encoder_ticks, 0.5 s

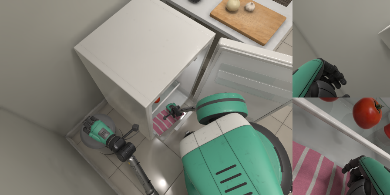R joints 5 20 1 61 -14 -33 82, 270 -450 151, -16 13 -98, 44 -88 -19, 53, tips 15 0 124, 15 93 125, 6 44 74, -10 40 66, -22 39 60. L joints 78 -3 -48 89 8 -43 27, 691 -209 804, 55 -46 -70, -54 44 -72, 20, tips 15 -29 125, 21 -64 125, 4 -64 125, -12 -65 122, -28 -68 109. Torso joints 21. Camera 425 42 1637, 2 -40 -92, -100 5 -5
2105,2280,2054,2743,1888,1677,2975,53,15,0,124,15,93,125,6,44,74,-10,40,66,-22,39,60,2932,2015,1497,3059,2136,1559,2357,20,15,-29,125,21,-64,125,4,-64,125,-12,-65,122,-28,-68,109,21

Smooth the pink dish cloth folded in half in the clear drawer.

2113,2321,2074,2682,2043,1668,2923,64,15,-8,124,15,102,125,6,44,74,-10,40,66,-21,39,60,2933,2015,1497,3059,2136,1560,2357,20,15,-29,124,21,-64,125,4,-64,126,-13,-65,122,-28,-68,109,21
